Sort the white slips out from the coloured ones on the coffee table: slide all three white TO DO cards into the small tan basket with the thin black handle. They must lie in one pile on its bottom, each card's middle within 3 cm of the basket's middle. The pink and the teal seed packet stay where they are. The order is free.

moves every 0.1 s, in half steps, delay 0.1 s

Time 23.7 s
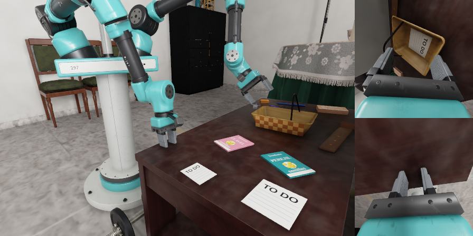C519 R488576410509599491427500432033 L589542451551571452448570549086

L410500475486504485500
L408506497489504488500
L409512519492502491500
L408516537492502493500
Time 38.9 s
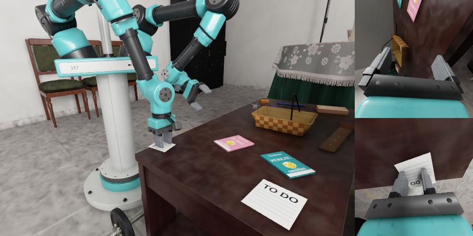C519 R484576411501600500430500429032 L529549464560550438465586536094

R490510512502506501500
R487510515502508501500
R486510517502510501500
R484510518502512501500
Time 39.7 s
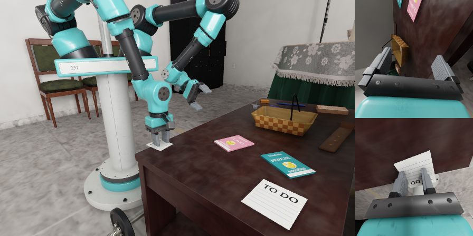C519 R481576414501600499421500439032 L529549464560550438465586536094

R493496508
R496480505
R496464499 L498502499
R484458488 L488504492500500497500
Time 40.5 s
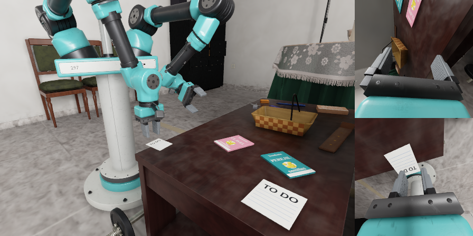C519 R471564409500600500420500439033 L521552459562548438466588534091

R419458441 L414528450495496493496
R419458441 L414528450495496493500
R421460442500500500504 L414528450495496493496
R416462444 L413528448494496495500
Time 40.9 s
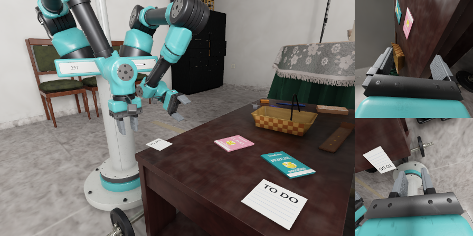C519 R453555396500600500420500439033 L502558449566542438470591530083

R413464448500502500518 L413528448492496493500
R407470454500504500500 L414528450494496495500
R406476461499506502527 L418528451495496493497
R399480463499506502500 L424528445495498493500
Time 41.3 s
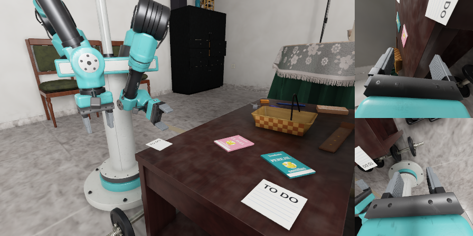C519 R434548385501600500419500441058 L484564438570536439473593524080

R401482468502506501527 L436526442494498495500
R403482466502506501500 L446524440495498496500
R411482471500506500513 L461524445495500496500
R432486478 L481518452
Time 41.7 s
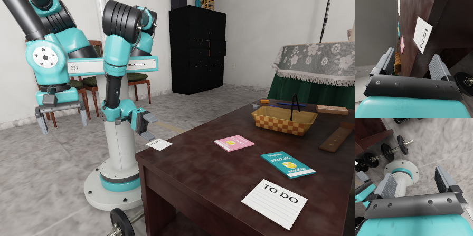C519 R413543378500600500417500445093 L470569425573531438477595520080

R459492486500502500500 L500510466
R481496491 L508504478500500500500
L509502489
hold
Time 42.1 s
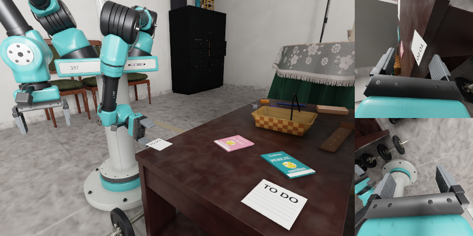C519 R404542375500600500416500446094 L470571419573529438478596519080

R500500500
L500500500
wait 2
L503500497
L505500494
L509500492500502500500
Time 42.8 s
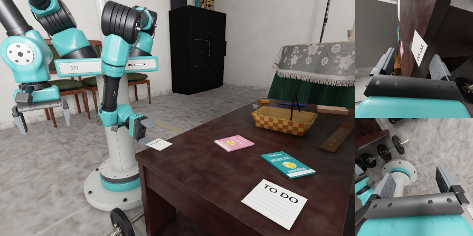C519 R404542375500600500416500446094 L470572418573530438477596519080

L513500491
L516500487
L513500488500502500500
L511500491
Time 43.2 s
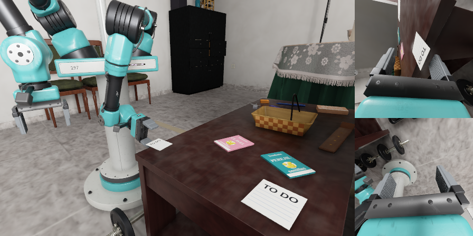C519 R404542375500600500416500446094 L473572416572530437478596519080

L507500492
hold
hold
L502500501500500500496
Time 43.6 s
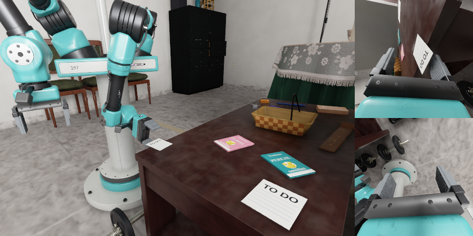C519 R404542375500600500416500446094 L475572414571529437478596519080

hold
L500500500500500500496
L500500500500500500496
L500500500500500500496
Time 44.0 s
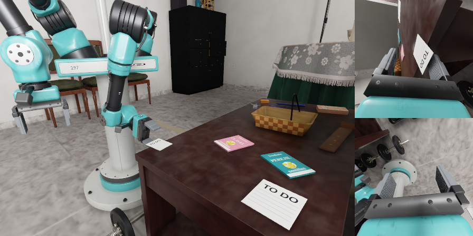C519 R404542375500600500416500446094 L475571414571529437478596519072

L500500500500500500496
L500500500500500500496
L500500500500500500496
L500500500500500500496
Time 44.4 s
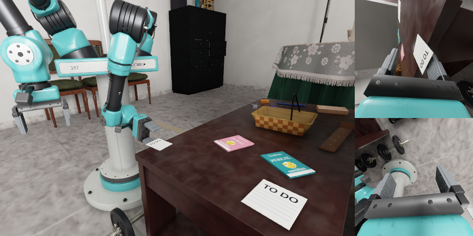C519 R404542375500600500416500446094 L475571414571529437478596520064

L500500500500500500496
L500500500500500500496
L500500500500500500496
L500500500500500500496
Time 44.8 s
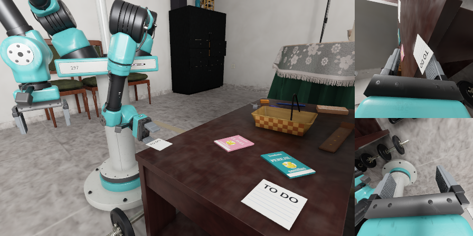C519 R404542375500600500416500446094 L475571414571529437478596520056

L500500500500500500496
L500500500500500500496
L500500500500500500496
L500500500500500500496
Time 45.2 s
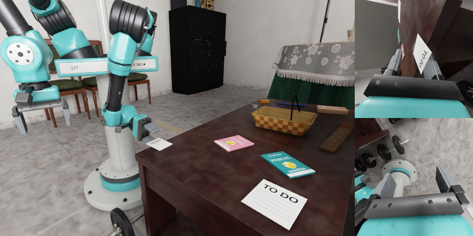C519 R404542375500600500416500446094 L475571414571529437478596520048

L500500500500500500496
L500500500500500500496
L500500500500500500496
L500500500500500500496
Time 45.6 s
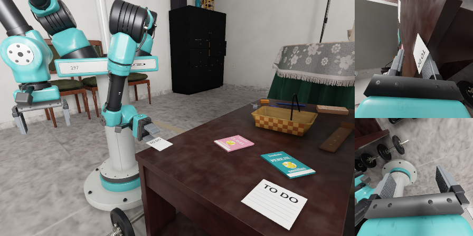C519 R404542375500600500416500446094 L475571414571529437478596520040

L500500500500500500496
L500500500500500500496
L500500500500500500496
L500500500500500500496
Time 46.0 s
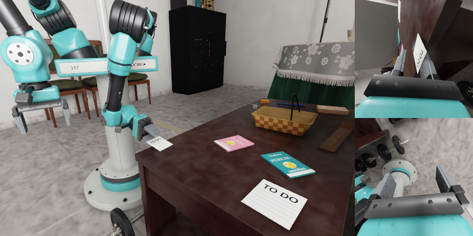C519 R404542375500600500416500446094 L475571414571529437478596520032

L500500500500500500496
L500500500500500500496
L500500500500500500496
L500500500500500500496
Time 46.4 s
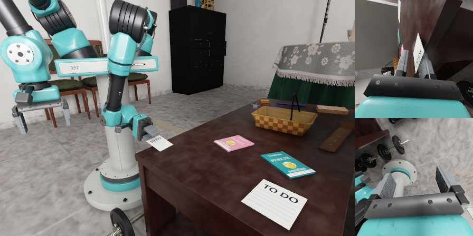C519 R404542375500600500416500446094 L475571414571529437478596520024

L500500500500500500496
L500500500500500500496
L500500500500500500496
L500500500500500500496
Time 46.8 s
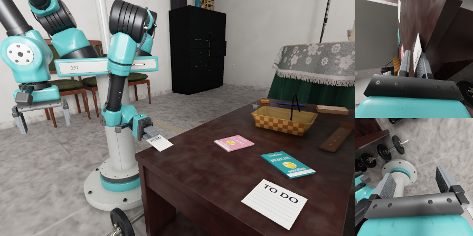C519 R404542375500600500416500446094 L475571414571529437478596520016

L500500500500500500496
L500500500500500500496
L500500500500500500497
L500500500500500500497
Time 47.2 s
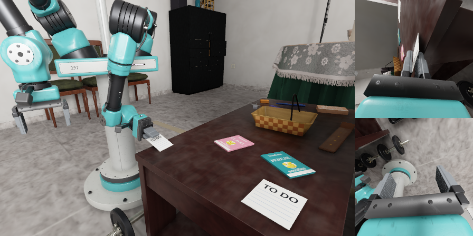C519 R404542375500600500416500446094 L475571414571529437478596520008

hold
L500500500500500500497
hold
hold
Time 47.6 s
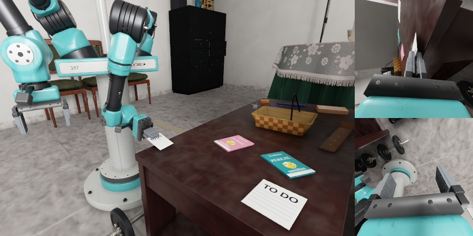C519 R404542375500600500416500446094 L475571414571529437478596520003

L503494503
L506486508
L515474513502500501505
L525466517
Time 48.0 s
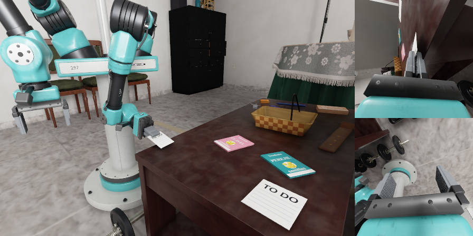C519 R404542375500600500416500446094 L476569416571530437478595520003

L544460517503500503500
L559462517506500505500
L576468516506500508500
L589472513508500509500
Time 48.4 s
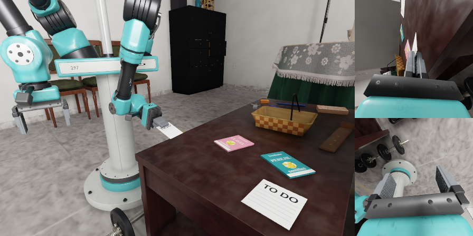C519 R404542375500600500416500446094 L486561419570534437475594523003

L597474513508500509500
L599476511508500509500
L599478511509500511500
L600476510509500511500
